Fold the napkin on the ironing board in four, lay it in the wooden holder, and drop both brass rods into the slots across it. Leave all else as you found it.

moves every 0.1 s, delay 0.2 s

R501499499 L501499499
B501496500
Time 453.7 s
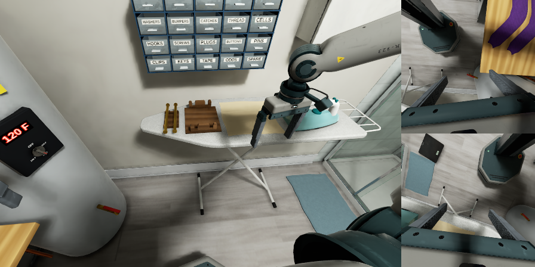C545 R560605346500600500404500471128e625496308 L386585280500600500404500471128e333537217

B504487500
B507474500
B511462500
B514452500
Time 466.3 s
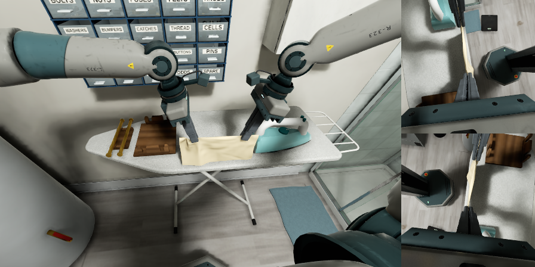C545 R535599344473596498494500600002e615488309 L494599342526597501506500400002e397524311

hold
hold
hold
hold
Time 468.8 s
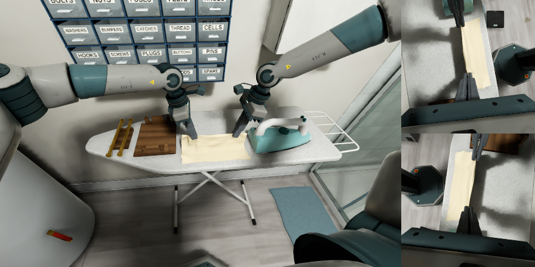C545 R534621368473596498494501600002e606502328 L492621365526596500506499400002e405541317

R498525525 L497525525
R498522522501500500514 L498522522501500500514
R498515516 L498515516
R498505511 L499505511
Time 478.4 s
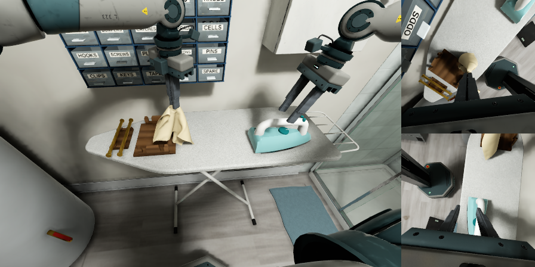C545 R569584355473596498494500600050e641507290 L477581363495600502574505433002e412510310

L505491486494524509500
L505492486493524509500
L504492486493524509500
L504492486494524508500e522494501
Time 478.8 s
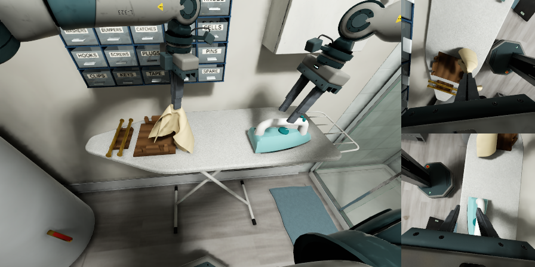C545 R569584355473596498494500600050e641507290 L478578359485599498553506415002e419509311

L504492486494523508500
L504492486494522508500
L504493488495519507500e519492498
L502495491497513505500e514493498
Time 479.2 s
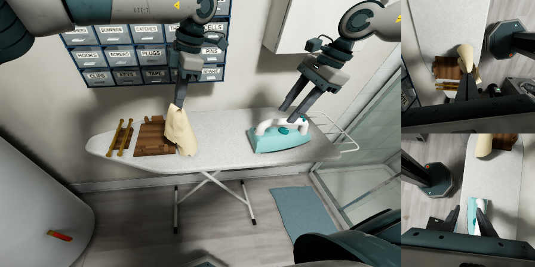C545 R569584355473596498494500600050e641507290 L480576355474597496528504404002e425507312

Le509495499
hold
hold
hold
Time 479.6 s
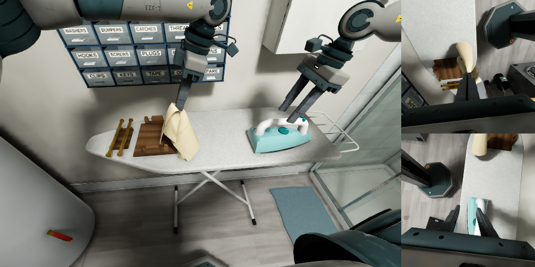C545 R569584355473596498494500600050e641507291 L481574352467594497511501401002e429504311

L500499499
hold
hold
hold
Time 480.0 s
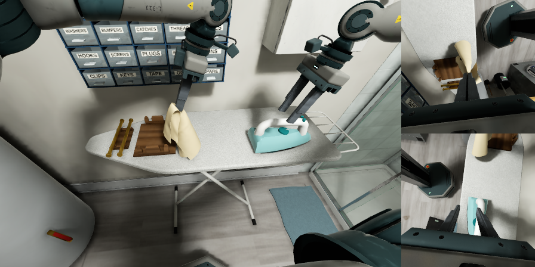C545 R569584355473596498494500600050e641507291 L481574352467594497510500401002e430504311

hold
hold
hold
hold
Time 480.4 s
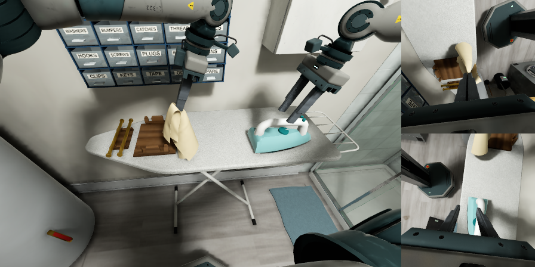C545 R569584355473596498494500600050e641507291 L481574352467594497510500401002e430504311

hold
hold
hold
hold
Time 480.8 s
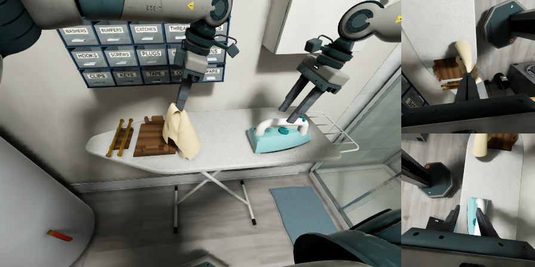C545 R569584355473596498494500600050e641507291 L481574352467594497510500401002e430504311

hold
hold
hold
hold
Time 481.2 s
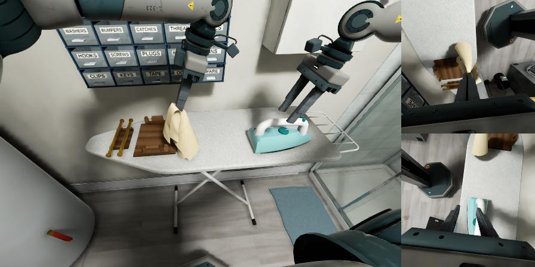C545 R569584355473596498494500600050e641507291 L481574352467594497510500401002e430504311

hold
hold
hold
hold
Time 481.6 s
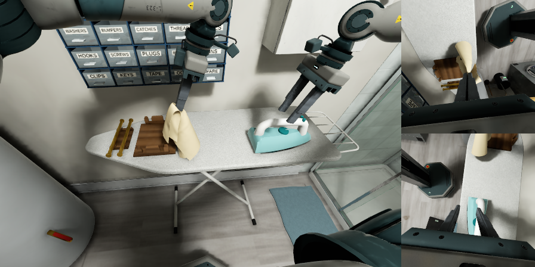C545 R569584355473596498494500600050e641507291 L481574352467594497510500401002e430504311

hold
hold
hold
hold
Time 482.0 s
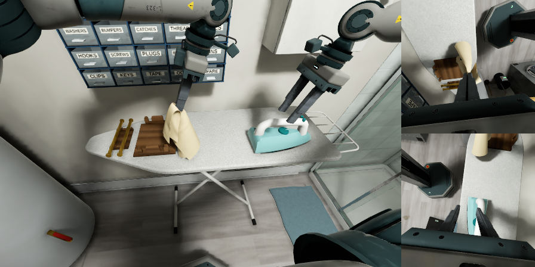C545 R569584355473596498494500600050e641507291 L481574352467594497510500401002e430504311

hold
R485498499499498507534 L502491497500501497500
R470496500498497515500 L505483495500501494500
R451494500496495524500 L508475494501501491500
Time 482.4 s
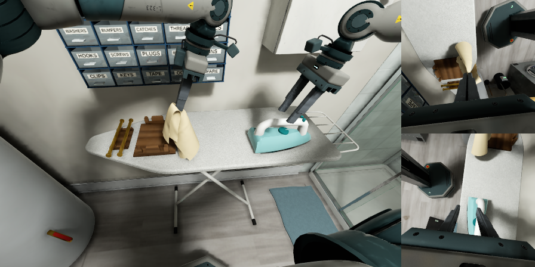C545 R569584355473596498494500600051e641507291 L481574352467594497510500401002e430504311

R440493501495493531500 L509472494501500490500
R432492501494492535500 L510470493501500489500
R429492501494492537500 L509470493501500489500
R429491501494492537500e490526533 L509470493501500489500
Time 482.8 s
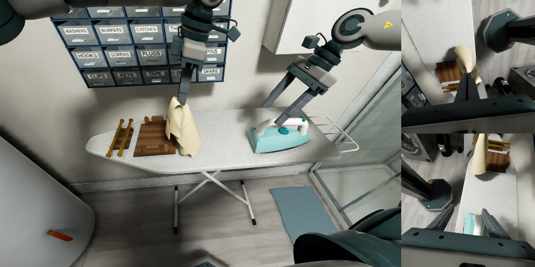C545 R554583355449586492487502599084e643514295 L484567351476597498510500400002e427502309

R431491501494493536500e483516536 L509471493501500490500
R438492501495494532500e479510536 L509472493501500490500
R448494502496495527500e480512534 L508474494501500491500
R465496501497497518500 L506481495
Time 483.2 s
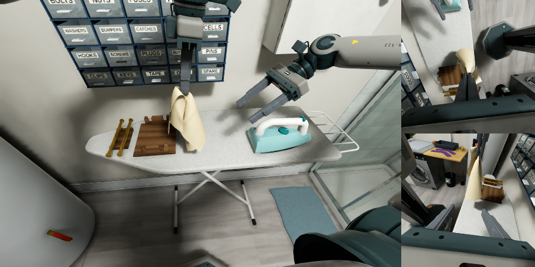C545 R531580356421558480477502597084e640522305 L487557349488599499510500400002e422498307

L503488497500500496500
R493497499500500505500
hold
hold
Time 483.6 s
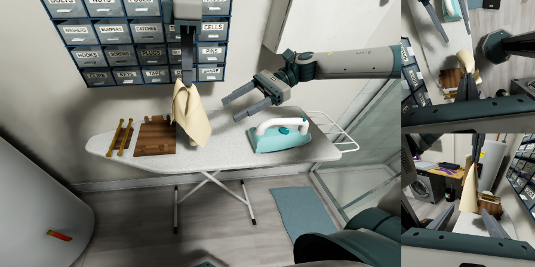C545 R521579357412542475473500596084e635525313 L489551348495600499510500400002e421496305

R499499498500500500500
L499500498
hold
hold
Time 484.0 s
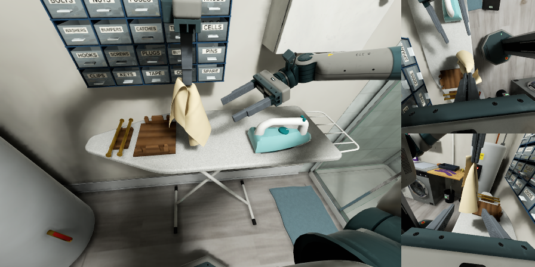C545 R520579357412540476473499596084e635526314 L489551348496600499510500400002e420496305

hold
hold
hold
hold
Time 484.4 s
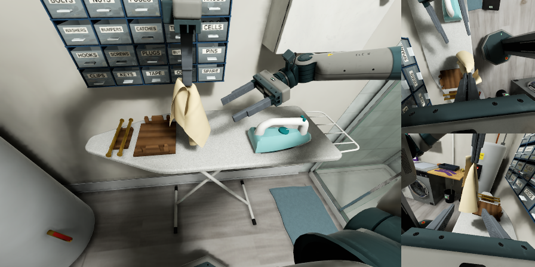C545 R520579357412540476473500596084e635526314 L489551348495600499510500400002e420496305

hold
hold
hold
hold
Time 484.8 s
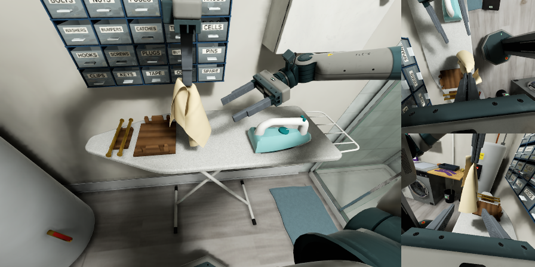C545 R520579357412540476473500596084e635526314 L489551348495600499510500400002e420496305

hold
hold
hold
hold
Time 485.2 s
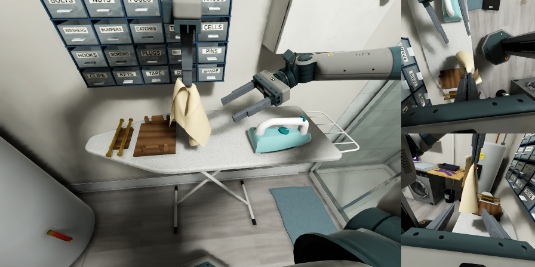C545 R520579357412540476473500596084e635526314 L489551348495600499510500400002e420496305

hold
hold
hold
hold
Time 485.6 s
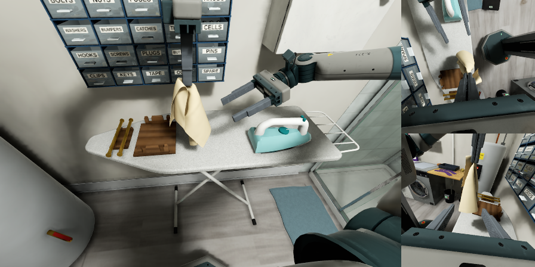C545 R520579357412540476473500596084e635526314 L489551348495600499510500400002e420496305

hold
L499499499500501500500
L499499499500507500500
L499499498500514500500
L499499498500522500500
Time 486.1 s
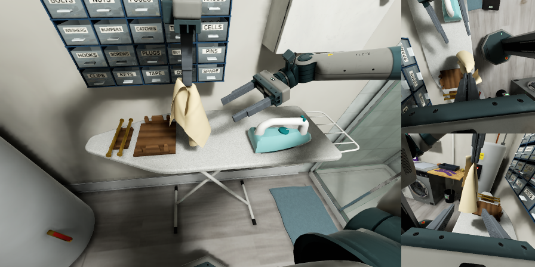C545 R520579357412540476473500596084e635526314 L489551348495600499509500400002e420496305

L499499498500529500500
L499500498500533500500e499508505
L499500498500535500500
L499499498500535500500
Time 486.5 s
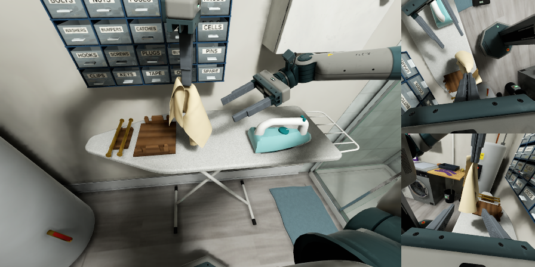C545 R520579357412540476473500596084e635526314 L489551348495600500484500401002e420498306

L499499498500535500500
L499499498500535500500e498507504
L499500499500535500500e498500499
L499499498499535499500
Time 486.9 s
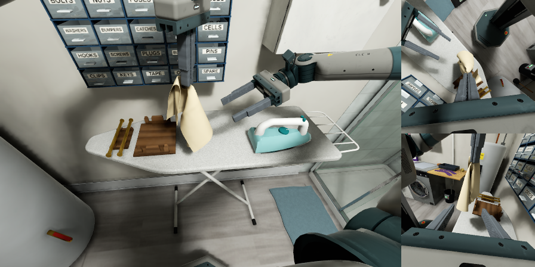C545 R520579357412540476473500596084e635526314 L489551348496600502447500415002e418501307

L499499498499534499500
L499499498499530499500e498506503
L499499499500524500500
L499499499500515500500
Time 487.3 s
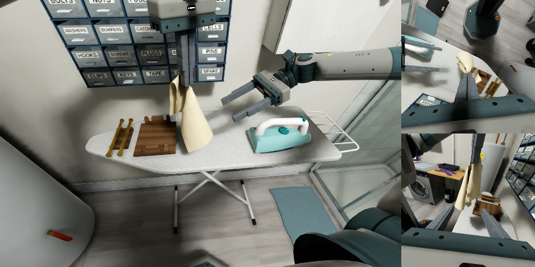C545 R520579357412540476473500596084e635526314 L489551348498600502419500442002e417501307

L499499498
hold
hold
hold
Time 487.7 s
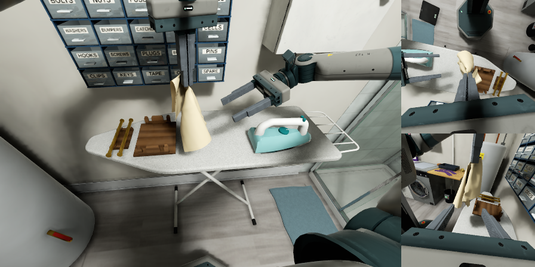C545 R520579357412540476473500596084e635526314 L489552348498600503410500457002e417502308

hold
hold
hold
hold
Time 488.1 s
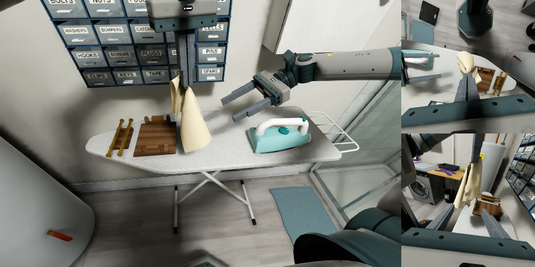C545 R520579357412540476473500596084e635526314 L489552348498600503410500457002e417502308

hold
hold
hold
hold
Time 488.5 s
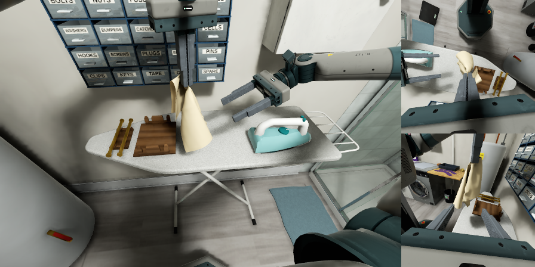C545 R520579357412540476473500596084e635526314 L489552348498600503410499457002e416502308

hold
hold
hold
hold
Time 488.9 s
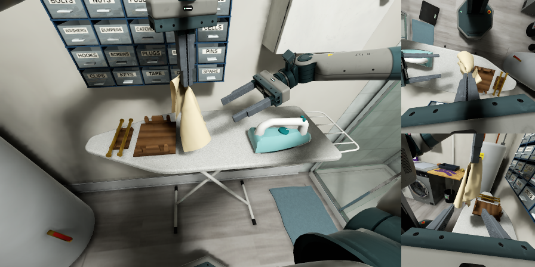C545 R520579357412540476473500596084e635526314 L489552348498600503410499457002e416502308

hold
hold
hold
hold
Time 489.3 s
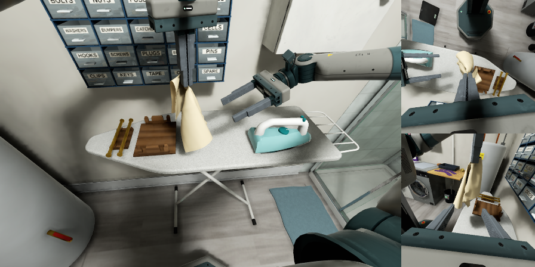C545 R520579357412540476473500596084e635526314 L489552348498600503410499457002e416502308

hold
hold
hold
hold
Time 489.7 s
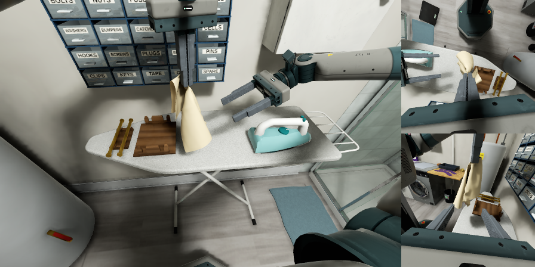C545 R520579357412540476473500596084e635526314 L489552348498600503410499457002e416502308

hold
hold
hold
R494505491500497500472
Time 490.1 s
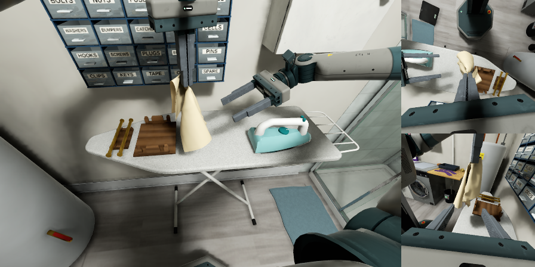C545 R520579357412540476473500596084e635526314 L489552348498600503410499457002e416502308

R488511484500493501500
R482517476499490502500
R479519474499488502500
R479518474499489502500
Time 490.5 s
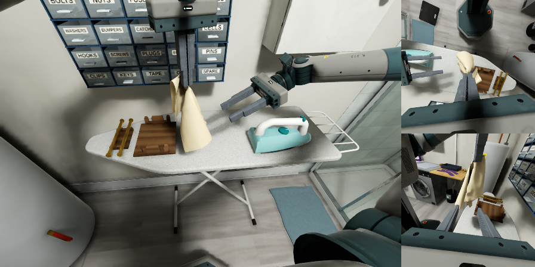C545 R518582354413540472469500595056e634526315 L489552348498600503410499457002e416502308

R480516477499491501500
R480513480500494501500e482499518
R481511484e481493516
R480509486
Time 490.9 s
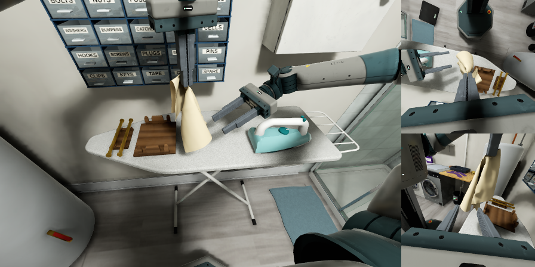C545 R512588346416538461458500591056e629527322 L489552348498600503410499457002e417502308

R480508488500500500500
R480508489
R482507490
R487505493
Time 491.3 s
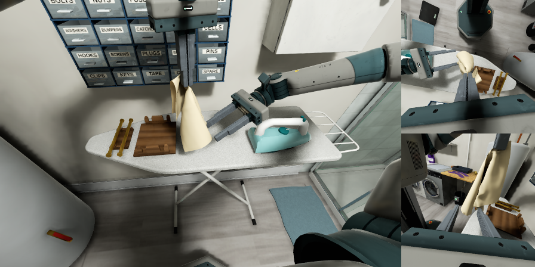C545 R505591342417538460456500590056e624525326 L489552348498600503410499457002e417502308

hold
hold
hold
hold
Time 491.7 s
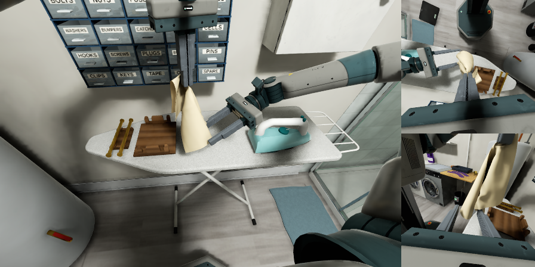C545 R501593341417538460457500590056e621526329 L489552348498600503410499457002e417502308

hold
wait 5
R500499498500500500486
hold
hold
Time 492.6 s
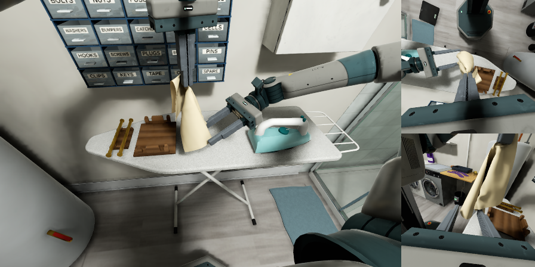C545 R501593341416538460457500590056e621526329 L489552348498600503410499457002e417502308

hold
R499499498500500500490
R499499497500500500490
R499499497500500500482
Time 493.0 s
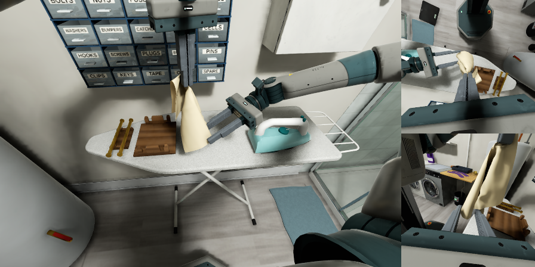C545 R501593340416537460457500590042e621526329 L489552348498600503410499457002e417502308

R499499497
R499500497500500500493
R498500497500500500493
hold
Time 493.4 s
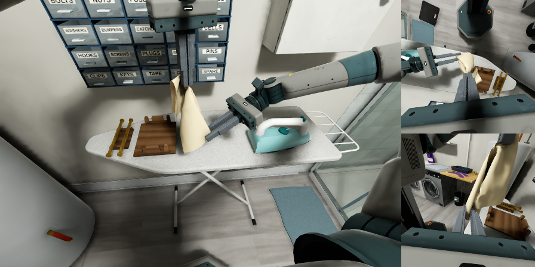C545 R501593340416537460457500590014e621526329 L489552348498600503410499457002e417502308

hold
R499499498
hold
hold
